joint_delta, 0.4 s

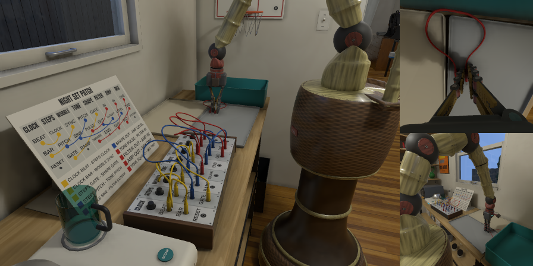R joints 28 25 35 92 0 27 -103, 509 -250 863, 0 0 -100, -97 25 0, 8. Torso joints 286. Base. Camera 687 1012 1318, -7 -90 -42, -100 8 0

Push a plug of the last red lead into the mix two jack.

R500468489517500526500492 B500500500
